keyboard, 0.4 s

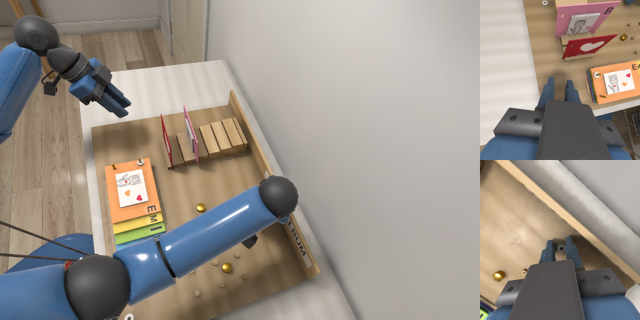R 156 664 300, 10 95 29, 94 0 -33, 24. L -223 568 521, 58 82 0, 0 0 -100, 24. Base. Camera 692, 12 82 56, 99 -14 0

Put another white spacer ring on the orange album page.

R> f3 x24
